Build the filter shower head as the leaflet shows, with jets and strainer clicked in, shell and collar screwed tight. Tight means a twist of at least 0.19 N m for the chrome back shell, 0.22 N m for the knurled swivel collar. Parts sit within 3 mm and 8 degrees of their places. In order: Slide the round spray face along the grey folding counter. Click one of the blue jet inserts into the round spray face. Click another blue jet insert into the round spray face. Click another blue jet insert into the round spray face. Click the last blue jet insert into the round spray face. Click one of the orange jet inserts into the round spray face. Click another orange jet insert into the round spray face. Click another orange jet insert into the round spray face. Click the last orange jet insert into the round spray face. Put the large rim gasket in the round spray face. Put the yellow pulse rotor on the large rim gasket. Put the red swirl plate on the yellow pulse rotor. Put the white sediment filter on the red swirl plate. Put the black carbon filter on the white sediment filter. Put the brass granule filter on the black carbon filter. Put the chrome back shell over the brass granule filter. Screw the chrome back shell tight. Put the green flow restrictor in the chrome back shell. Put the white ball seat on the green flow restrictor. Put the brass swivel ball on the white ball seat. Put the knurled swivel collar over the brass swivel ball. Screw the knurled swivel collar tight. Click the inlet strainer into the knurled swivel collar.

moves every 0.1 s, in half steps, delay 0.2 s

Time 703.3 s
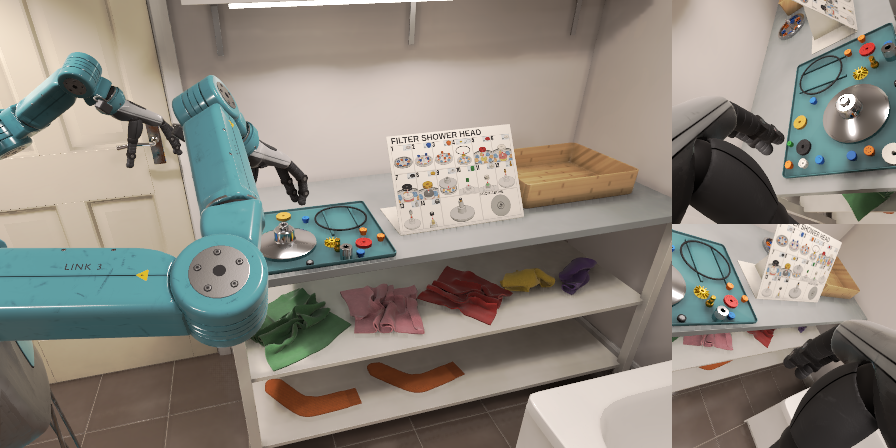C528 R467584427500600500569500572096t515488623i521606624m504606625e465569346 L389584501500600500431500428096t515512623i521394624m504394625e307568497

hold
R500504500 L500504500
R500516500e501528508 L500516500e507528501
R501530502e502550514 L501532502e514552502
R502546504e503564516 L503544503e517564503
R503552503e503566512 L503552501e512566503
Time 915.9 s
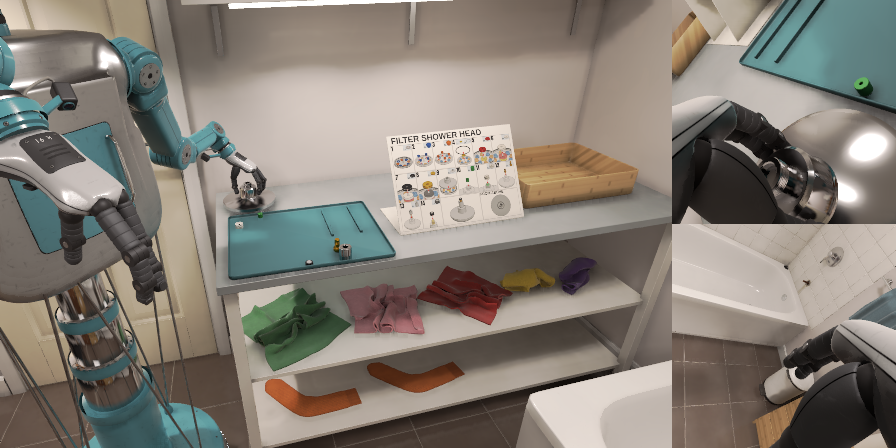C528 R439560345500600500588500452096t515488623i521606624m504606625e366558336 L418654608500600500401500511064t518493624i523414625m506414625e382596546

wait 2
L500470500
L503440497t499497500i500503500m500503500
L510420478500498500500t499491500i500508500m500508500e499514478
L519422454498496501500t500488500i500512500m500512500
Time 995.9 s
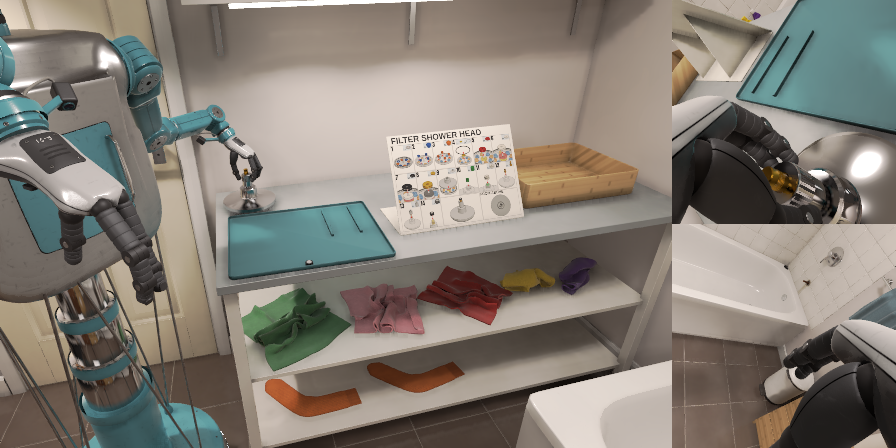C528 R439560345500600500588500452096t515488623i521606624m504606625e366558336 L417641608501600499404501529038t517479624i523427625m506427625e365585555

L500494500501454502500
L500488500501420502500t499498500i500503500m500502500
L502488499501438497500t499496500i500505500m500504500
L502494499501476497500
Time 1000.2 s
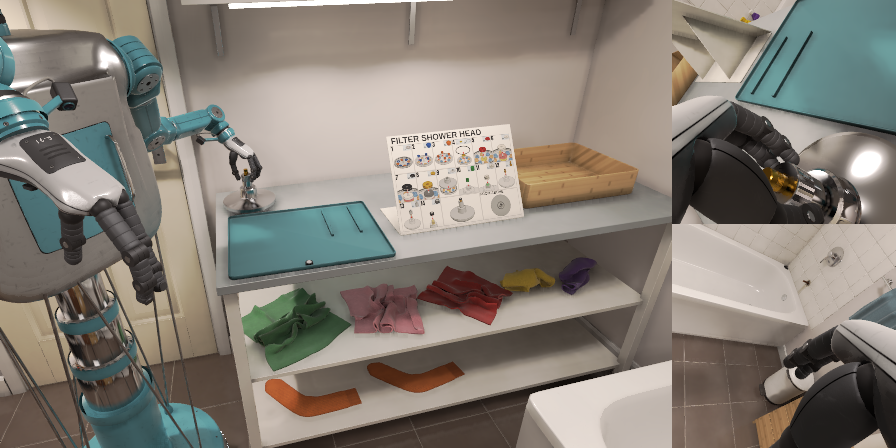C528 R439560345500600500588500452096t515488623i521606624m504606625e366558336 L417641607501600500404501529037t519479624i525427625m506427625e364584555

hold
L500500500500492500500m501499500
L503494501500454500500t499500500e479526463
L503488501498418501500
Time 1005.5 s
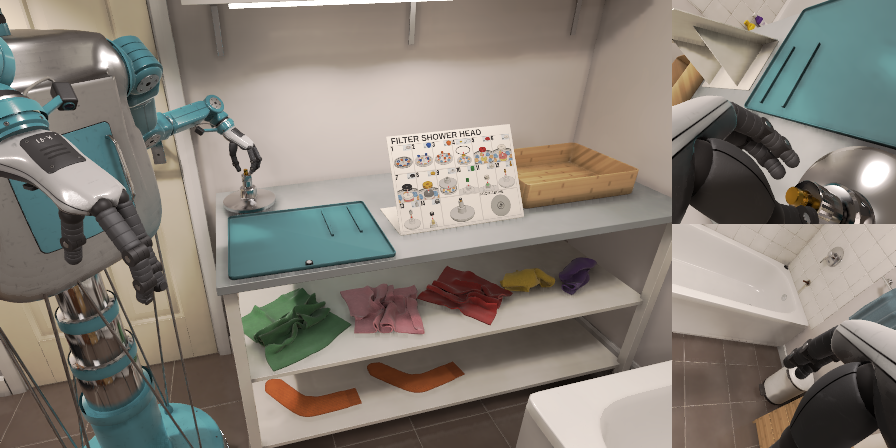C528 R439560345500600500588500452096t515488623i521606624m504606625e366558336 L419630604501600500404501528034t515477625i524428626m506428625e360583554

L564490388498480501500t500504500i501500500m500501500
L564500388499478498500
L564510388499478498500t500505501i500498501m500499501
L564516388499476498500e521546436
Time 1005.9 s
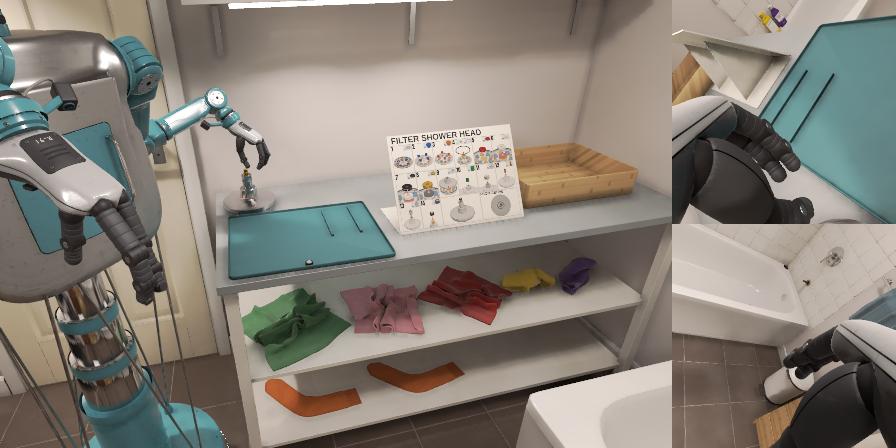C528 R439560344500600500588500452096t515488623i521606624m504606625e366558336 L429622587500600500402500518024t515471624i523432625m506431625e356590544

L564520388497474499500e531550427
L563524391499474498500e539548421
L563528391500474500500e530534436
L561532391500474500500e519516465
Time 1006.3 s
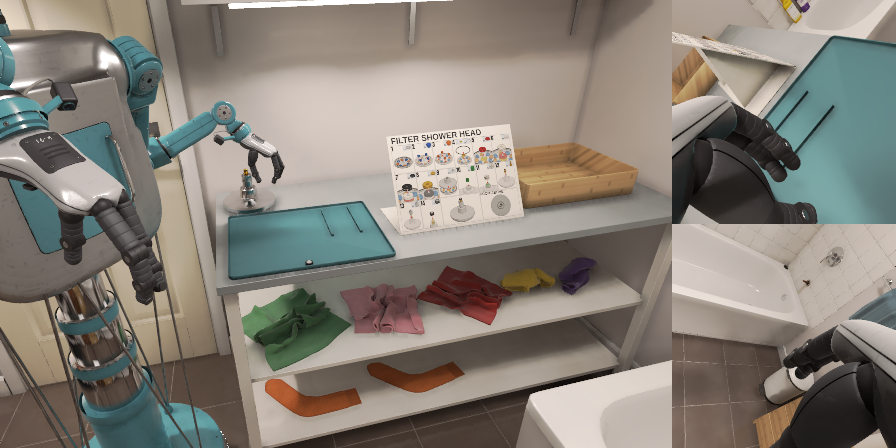C528 R439560345500600500588500452096t515488623i521606624m504606625e366558336 L442625563500600500400500500030t515476624i524430626m506430625e360600530

L560536394500476500500e518508487
L559540397500476500500e527508497
L559546397500478500500e539510500
L559552397499480498500e549512502
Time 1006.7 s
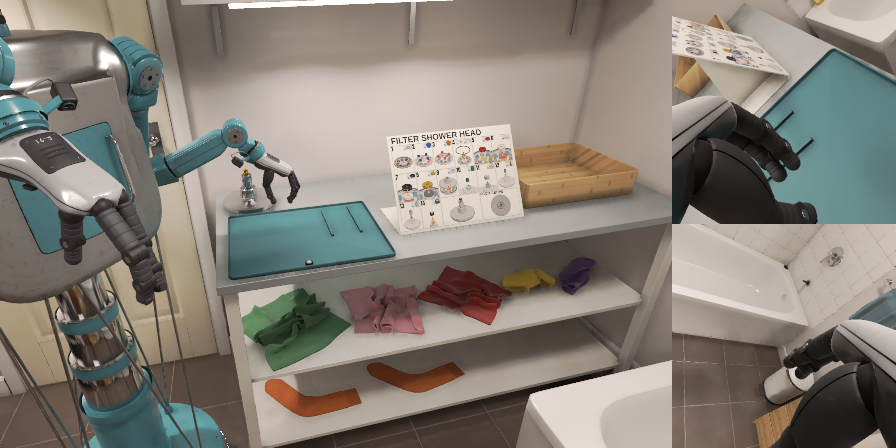C528 R439560344500600500588500452096t515488623i521606624m504606625e366558336 L457632537500600500402500479030t515476624i523430626m506430625e365605521

L555560403499482498500e556510508
L547566415500486500500e560506512
L532564440500490500500e549500517
L519556465499494498500e534498522
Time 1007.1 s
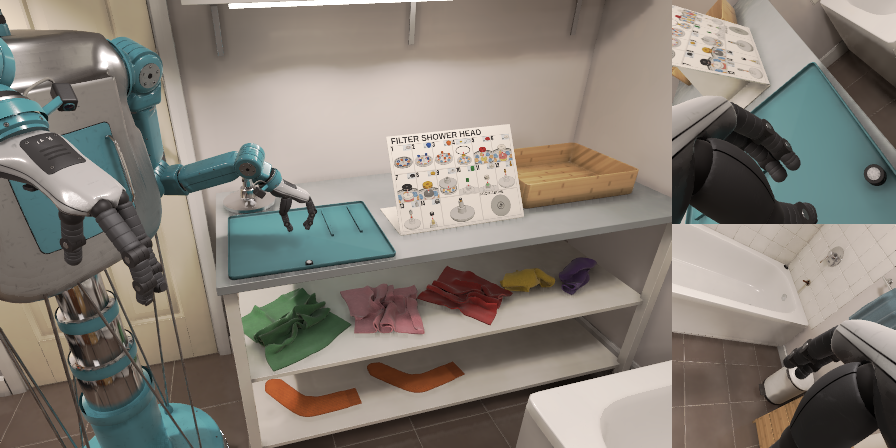C528 R439560344500600500588500452096t515488623i521606624m504606625e366558336 L468641518500600500406501466030t515476624i523430626m506430625e376607521

L507534486e516498517
Le505498506
hold
L500500500
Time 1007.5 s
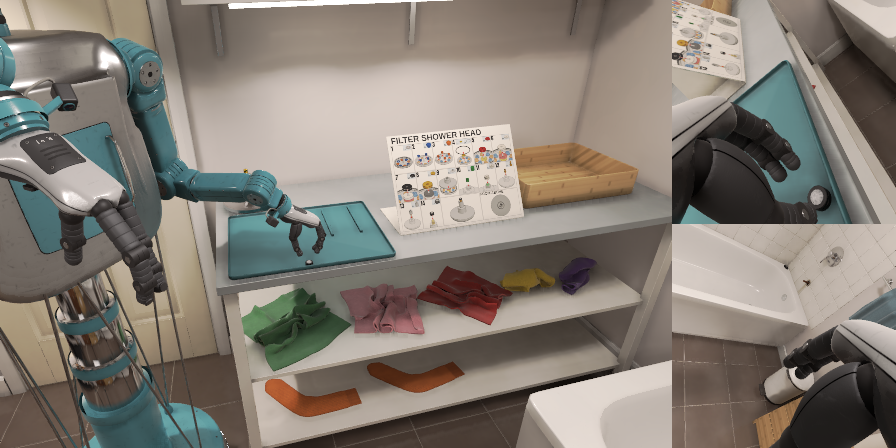C528 R439560345500600500588500452096t515488623i521606624m504606625e366558336 L474654506501600501409501459030t515476624i523430626m506430625e384607525

hold
L500508500
L500524500499498503500
L500532500
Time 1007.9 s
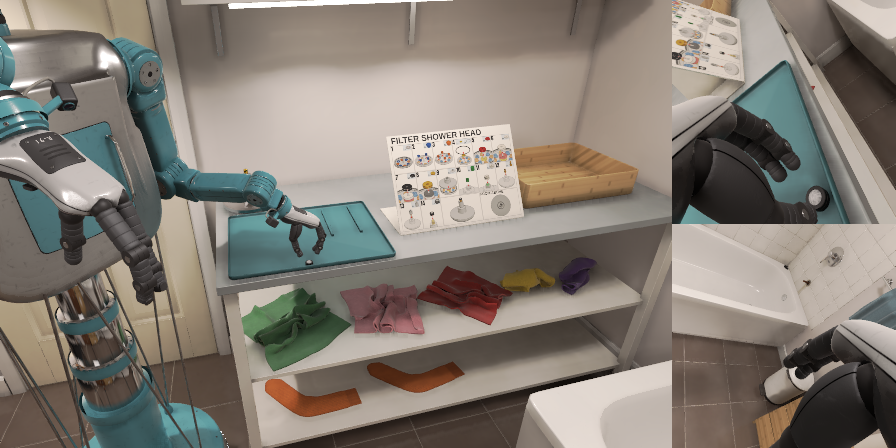C528 R439560345500600500588500452096t515488623i521606624m504606625e366558336 L475655506501600501408501460030t515476624i523430626m506430625e384607525

L500530500
L500524500
L500518500e504498509
L500514500e507496515
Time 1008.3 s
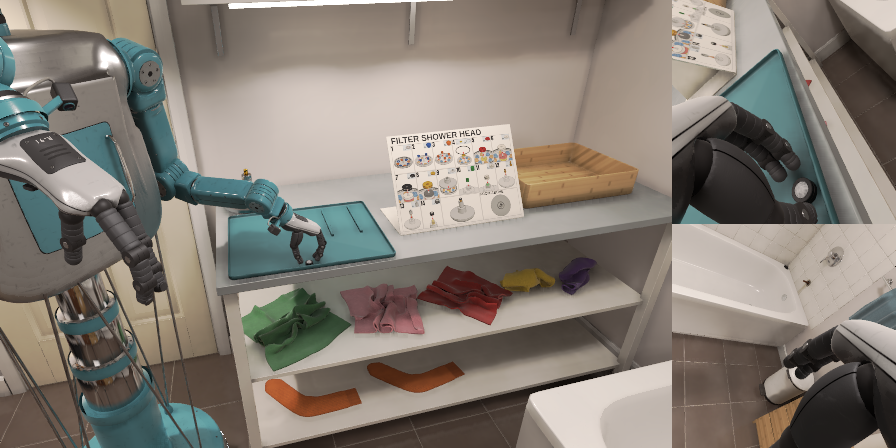C528 R439560344500600500588500452096t515488623i521606624m504606625e366558336 L474661506500600500409500459030t515476624i523430626m506430625e384607524

hold
hold
Li501499500
Lt500494500i501506500m500505500
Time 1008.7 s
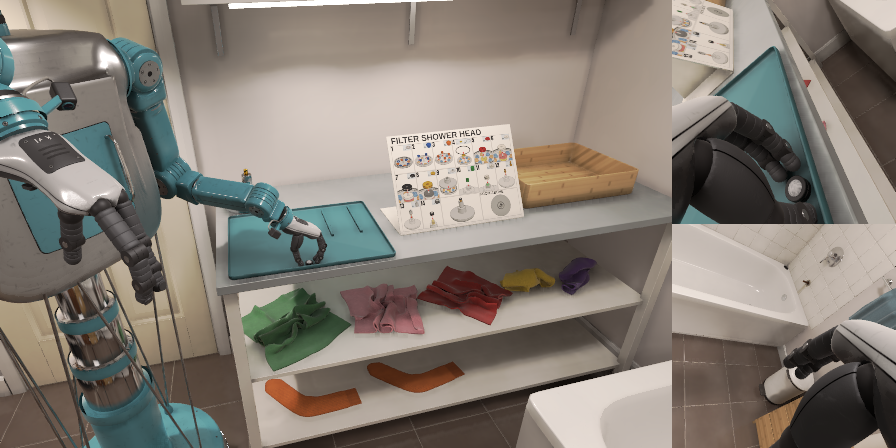C528 R439560344500600500588500452096t515488623i521606624m504606625e366558336 L475662506500600500409500459030t515476624i523431626m506430625e385607525

hold
Li500506500m500505500
Lt500495500i499507500m500506500
Lt500495500i499506500m500505500
Lt500495500i500507500m500506500
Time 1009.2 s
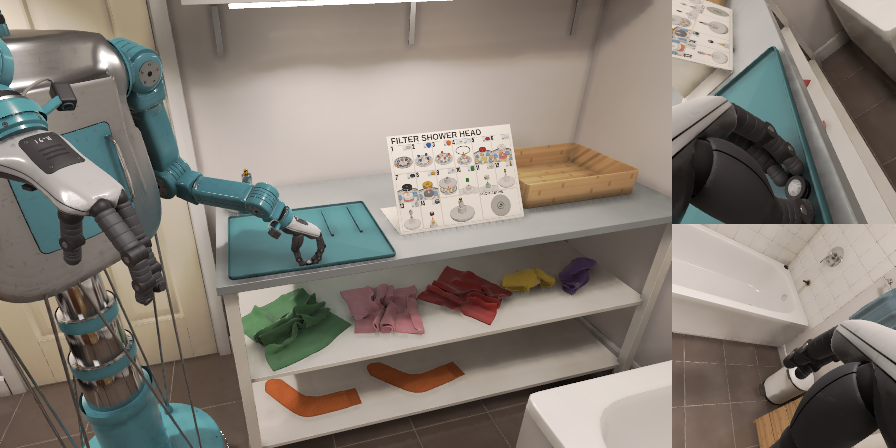C528 R439560344500600500588500452096t515488623i521606624m504606625e366558336 L475662506500600500409500459021t515472625i524436626m506435625e385607525

Lt500498499i500503499m500501499
Lt500493497i499504498m500502498
Lt501488496i499505497m500504497
Lt501485496i499506498m500506498
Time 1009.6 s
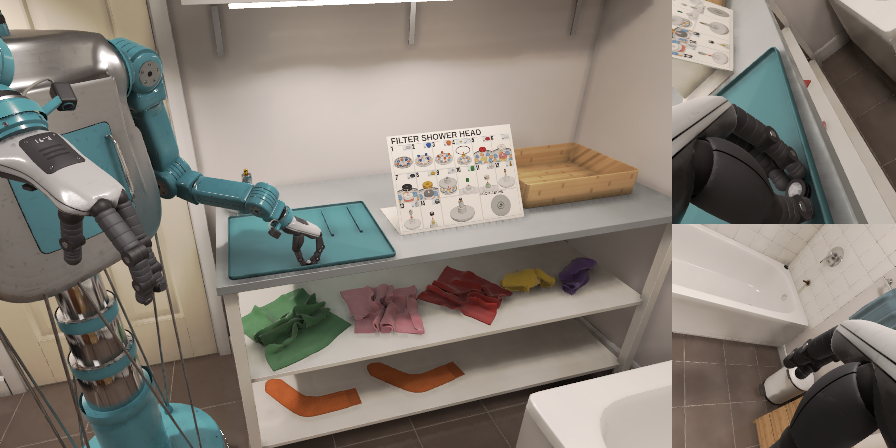C528 R439560344500600500588500452096t515488623i521606624m504606625e366558336 L475662506500600500409500459015t515470625i524441626m506440625e385607525

hold
Lt501488497
Li498506498
hold
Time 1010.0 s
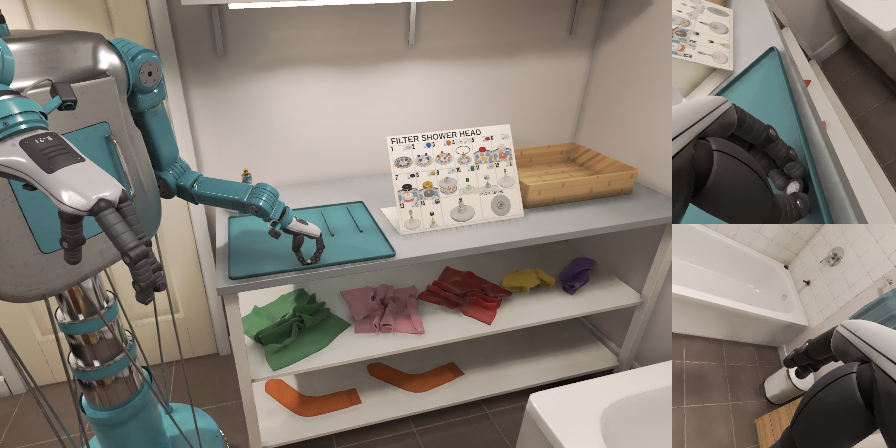C528 R439560344500600500588500452096t515488623i521606624m504606625e366558336 L475662506500600500409500459010t515466624i524442625m507440625e385607525

hold
L494476505
L490448516
L481424537500498500500
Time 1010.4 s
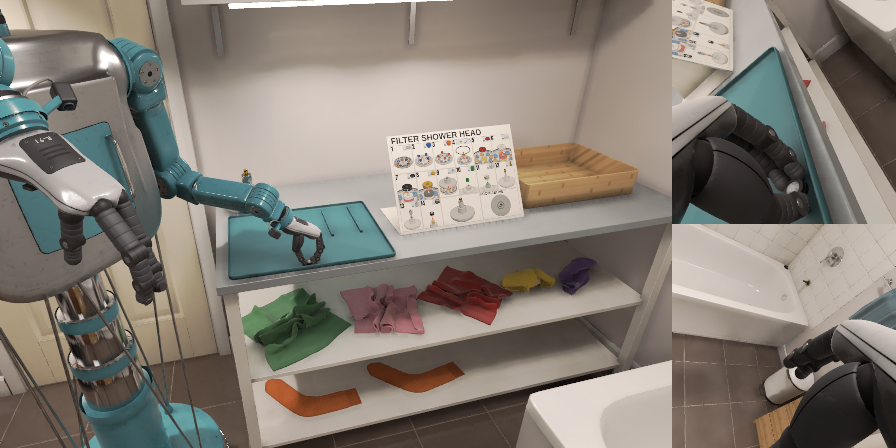C528 R439560344500600500588500452096t515488623i521606624m504606625e366558336 L474662506500600500409500459010t515466624i523442625m507441625e385607525

L467418559500496500500
L456424577498494501500
L450434588500494500500
L449444595501494502500
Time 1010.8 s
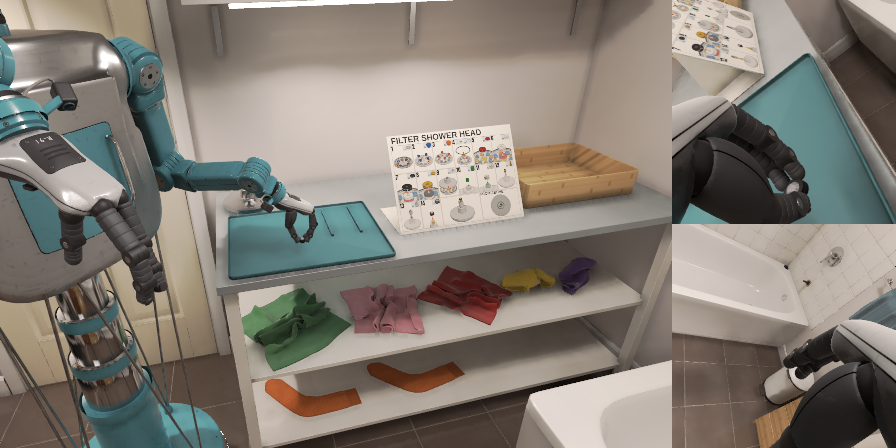C528 R439560344500600500588500452096t515488623i521606624m504606625e366558336 L469646515500600500410500457010t515466624i523442625m507441625e380604532

L446452599501494502500e439448558
L444458600500494500500e433442552
L443462602500494500500e430438540
L441468603500492500500e431436531
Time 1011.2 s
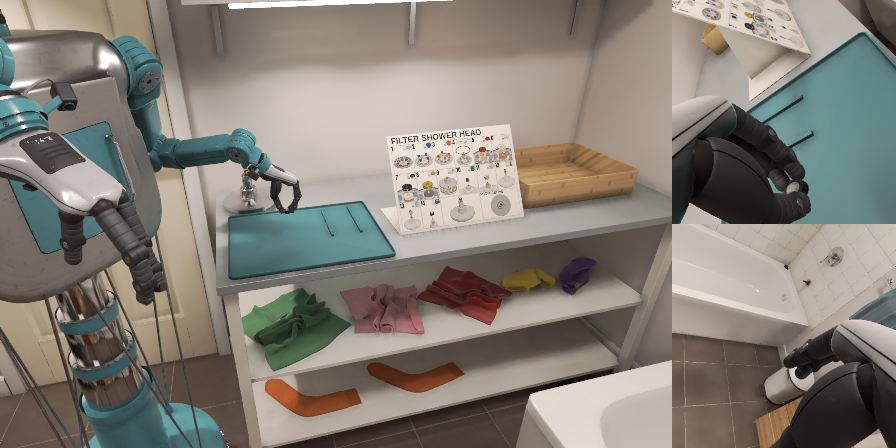C528 R439560344500600500588500452096t515488623i521606624m504606625e366558336 L458635536500600500412500453010t515466624i523442625m507441625e368595544

L442472605500492500500e434440519
L442476605501492502500e440460498
L440480606503492501500e445460494
L440484606502492499500e452452502
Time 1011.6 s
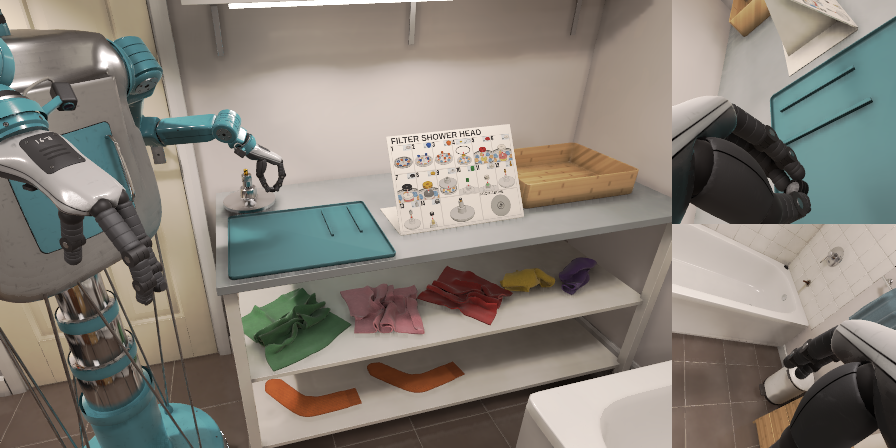C528 R439560345500600500588500452096t515488623i521606624m504606625e366558336 L446628558500600499414499449010t515466624i523442625m507441625e353582551

L439484609500494500500e461470491
L439488609500494500500e478498479
L440492606502494499500e490518474
L441498603502494499500e503522481
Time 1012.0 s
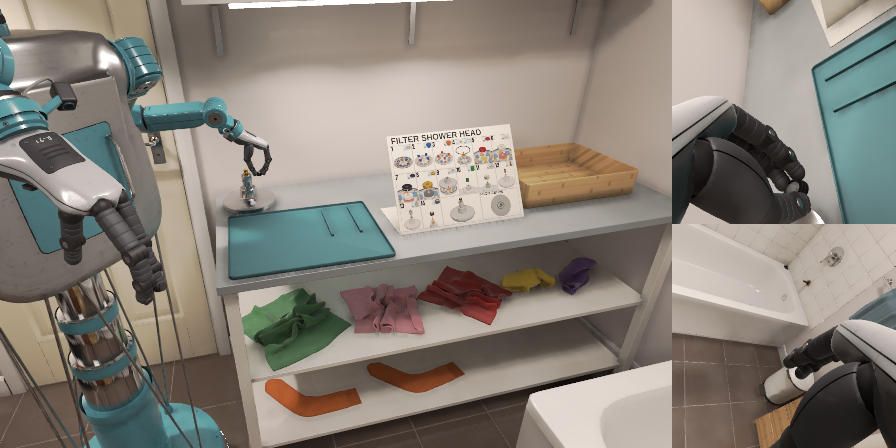C528 R439560345500600500588500452096t515488623i521606624m504606625e366558336 L433624581500600499417499445010t515466624i523442625m507441625e343574550

L445504597e505510496
L456512579501498502500e506498508
L470516555e510504507
L484514527t502490497m499506497e508510499
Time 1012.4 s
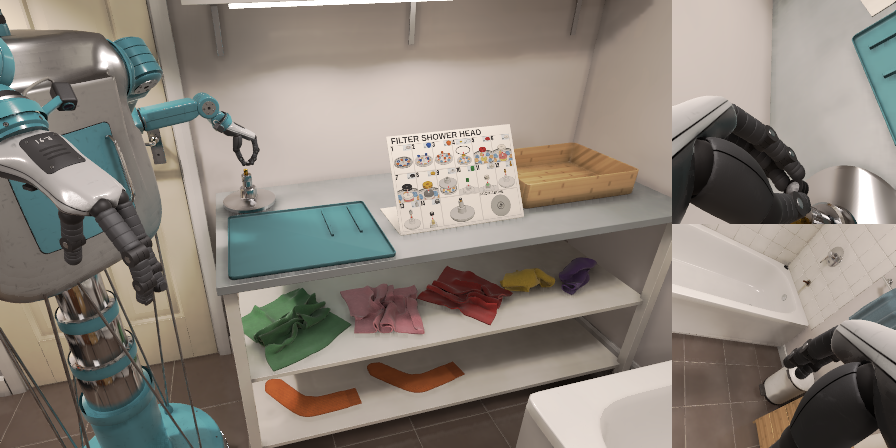C528 R439560344500600500588500452096t515488623i521606624m504606625e366558336 L421624602500600499419500442010t515466624i523442625m507441625e342576547

Le503506497
hold
hold
hold
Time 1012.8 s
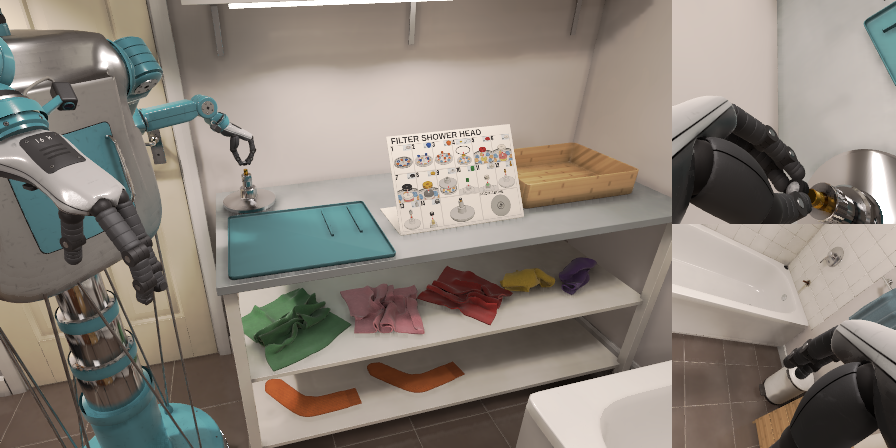C528 R439560344500600500588500452096t515488623i521606624m504606625e366558336 L418626607500600500419500442011t515467624i523442625m506441625e343577547

L503512501t502482494i499509497m500507497
L503522501502498499500t502480493m500508496
L501520502
L498514501500500500500
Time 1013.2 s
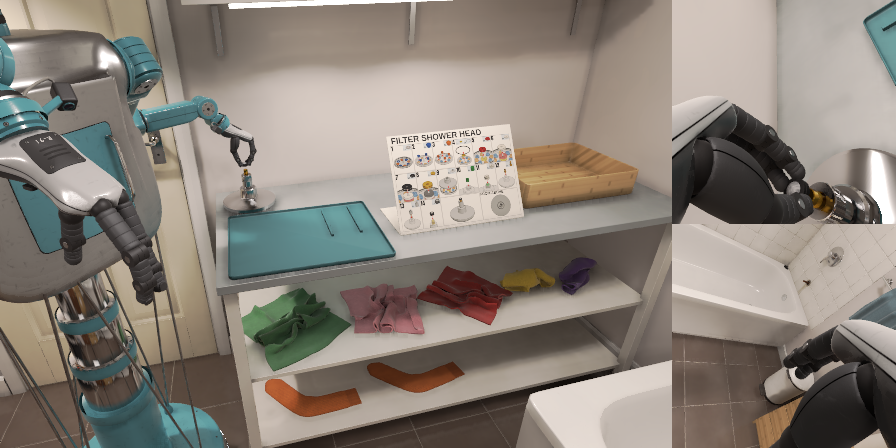C528 R439560344500600500588500452096t515488623i521606624m504606625e366558336 L418627607500600500419499442012t516468624i524442625m506441625e344577547

L500512500i498510496m499509496
L502510499
L500510500
L499514498
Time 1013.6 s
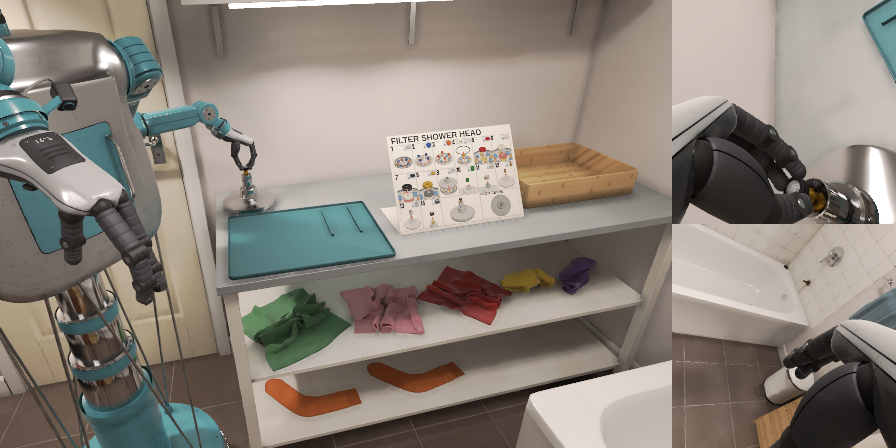C528 R439560344500600500588500452096t515488623i521606624m504606625e366558336 L418631607500600500419500441012t516468624i525442625m506440625e344579547

L500514500
L499516498
hold
hold
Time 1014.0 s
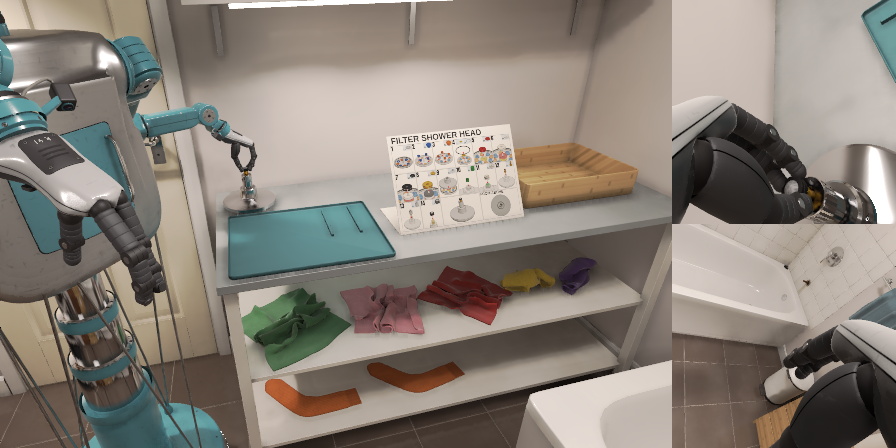C528 R439560344500600500588500452096t515488623i521606624m504606625e366558336 L418632607500600501419501441011t516468624i525443625m505441624e345580546

hold
L501504502
L502498504t500485495i498506498m500506498
L502498504t500495498i499502499m500502499
Lt500501500i500499500m500499500
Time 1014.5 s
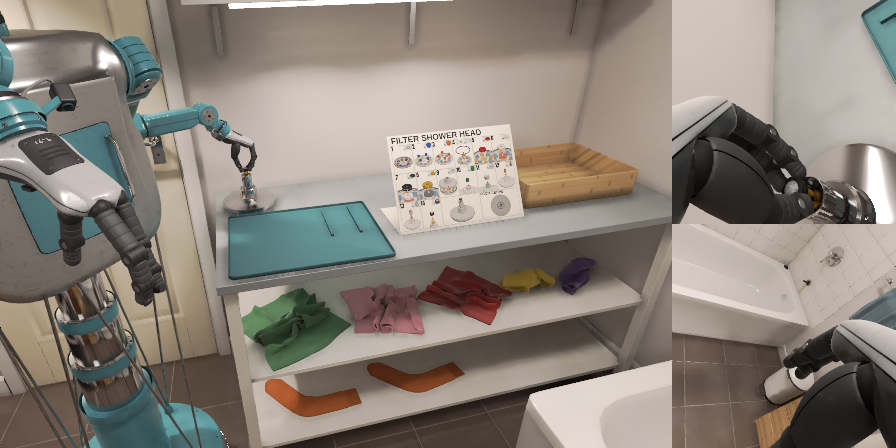C528 R439560344500600500588500452096t515488623i521606624m504606625e366558336 L418632607500600500419500441011t516468624i525443625m505441624e345580546

Li500499500
Lt500501500i500498500m500498500
Lt500501500i500498500m500497500
Lt500503500i500493500m500495500
Lt499503500m501495501
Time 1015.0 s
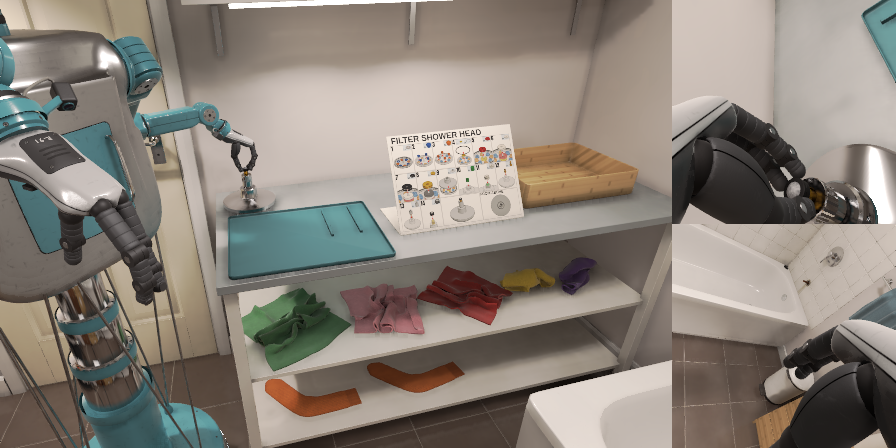C528 R439560344500600500588500452096t515488623i521606624m504606625e366558336 L418632607500600500419500441017t516472624i524441625m505439624e345579546

Li500494501m501496501
Lt499500500
Li499499500
hold
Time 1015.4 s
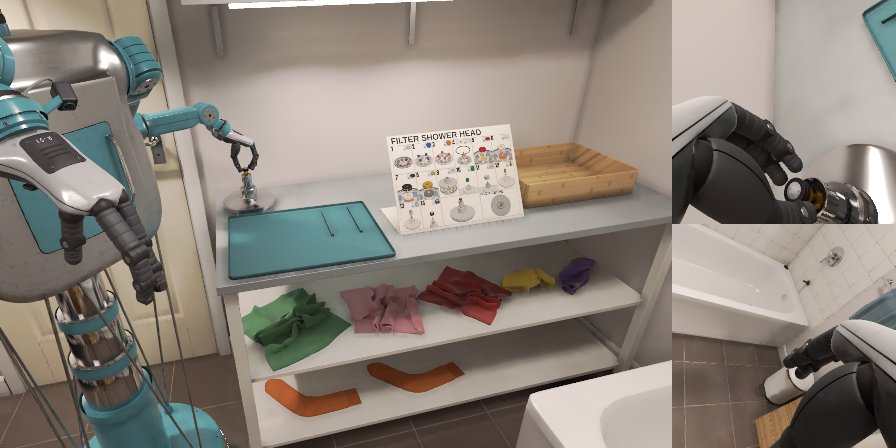C528 R439560345500600500588500452096t515488623i521606624m504606625e366558336 L418632607500600500419500441025t515474624i525434625m506434625e345579547

hold
L492470497t500505500i500495500m500494500
L481440491t500510500i500489500m500489500e476480495
L456420480t500511500i500488500m500488500e469496470
L432418467i500492500e472522442
L413430458e477536425
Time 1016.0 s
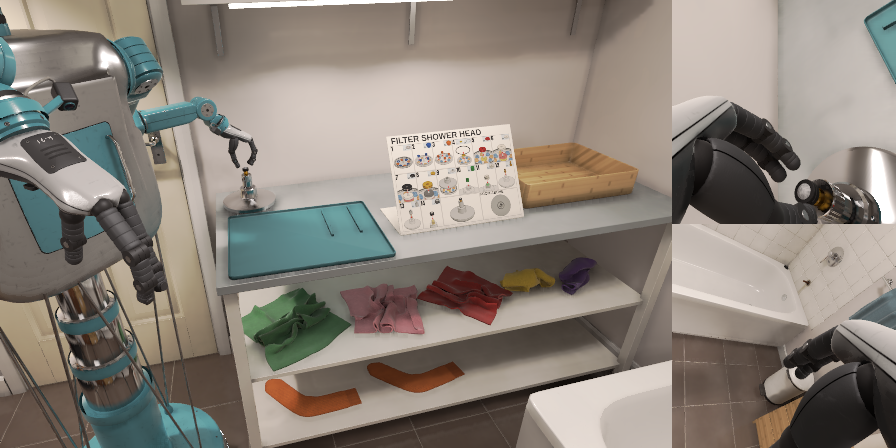C528 R439560345500600500588500452096t515488623i521606624m504606625e366558336 L417626607500600500419500441035t515478625i524429625m506428625e342577546

L405446455e486540421
L416470459e499540430
L436490470e507534447
L466500482e507520473
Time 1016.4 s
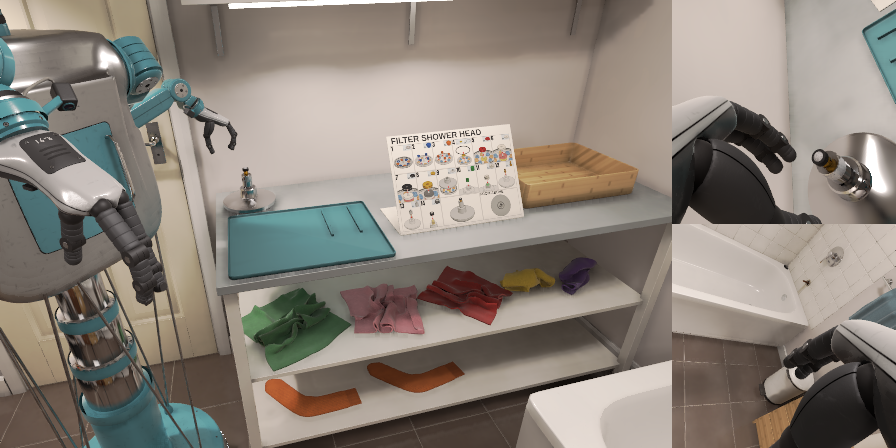C528 R439560344500600500588500452096t515488623i521606624m504606625e366558336 L400611599500600501419501441050t515485625i524421625m506420625e337583532

L489500494
hold
hold
hold
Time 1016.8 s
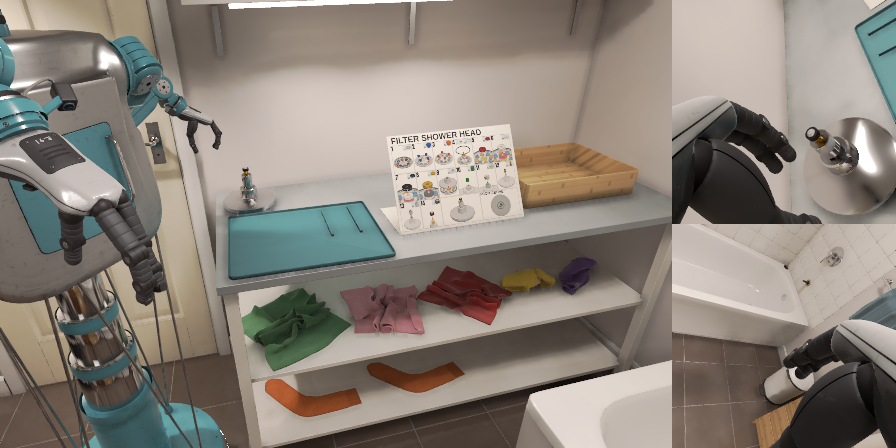C528 R439560344500600500588500452096t515488623i521606624m504606625e366558336 L391609594500600501419500441050t515485625i524421625m506420625e338588524

hold
hold
hold
hold
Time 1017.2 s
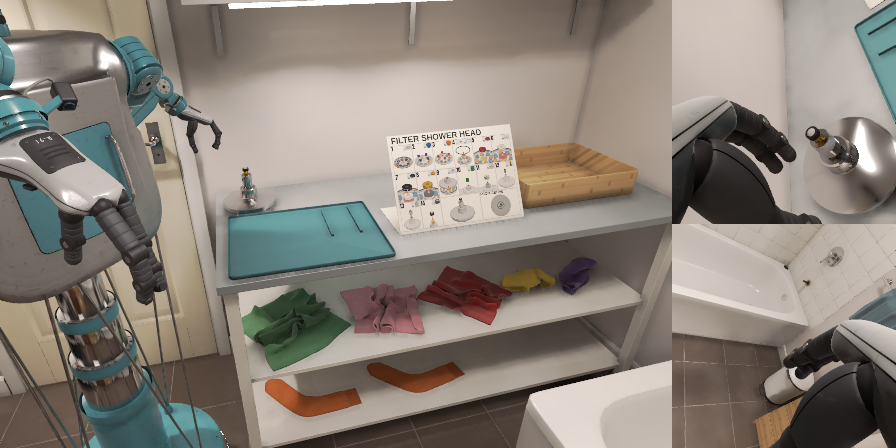C528 R439560344500600500588500452096t515488623i521606624m504606625e366558336 L391609594500600500419500441050t515485625i524421625m506420625e338588525

hold
hold
hold
hold
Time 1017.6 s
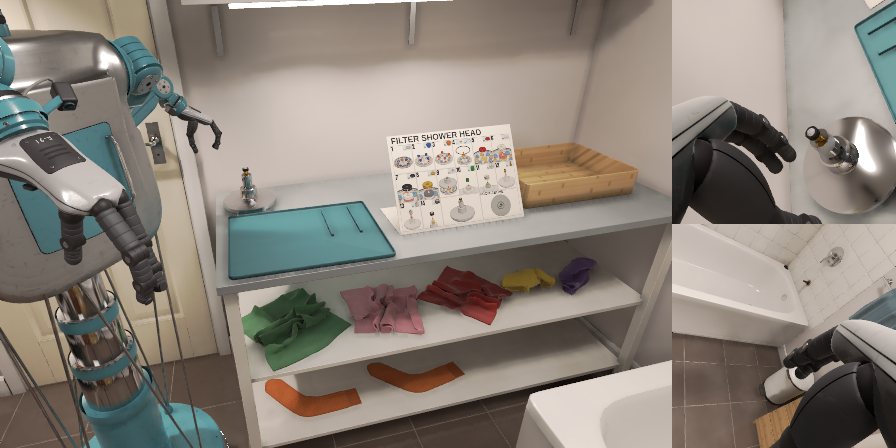C528 R439560345500600500588500452096t515488623i521606624m504606625e366558336 L391609594500600500419500441050t515485625i524421625m506420625e338588525

done
